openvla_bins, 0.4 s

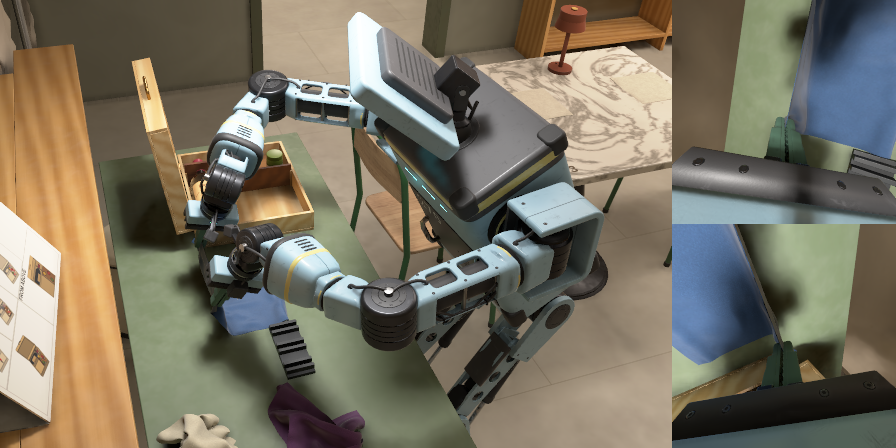R -313 41 1700, -38 60 71, -90 -7 -42, 2. L -249 159 1548, -50 59 64, 85 18 49, 2. Base. Camera 1192, 3 -78 -62

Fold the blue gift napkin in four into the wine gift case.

158 117 135 117 118 137 2 157 118 133 127 127 128 1 128 128 128
